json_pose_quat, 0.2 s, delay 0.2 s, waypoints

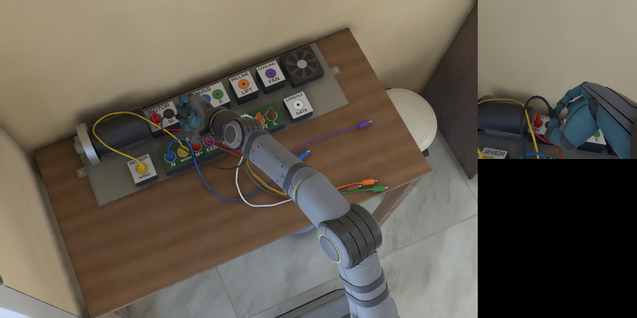R 669 167 172, 23 60 -77, 96 -26 8, 3, tips 14 27 91, 16 48 92, 5 38 53. Base. Camera 90 265 1424, 32 -13 -94, -41 -91 -1
{"arm": {"position": [0.669, 0.167, 0.172], "rotation": [0.174, -0.739, -0.583, -0.290], "gripper": 0.003, "thumb": [0.014, 0.027, 0.091], "index": [0.016, 0.048, 0.092], "middle": [0.005, 0.038, 0.053]}, "base": [0.000, 0.000, 0.000]}

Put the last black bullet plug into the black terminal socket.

{"arm": {"position": [0.747, 0.174, 0.124], "rotation": [0.190, -0.783, -0.456, -0.377], "gripper": 0.000, "thumb": [0.017, 0.040, 0.084], "index": [0.018, 0.036, 0.084]}, "base": [0.000, -0.001, 0.000]}
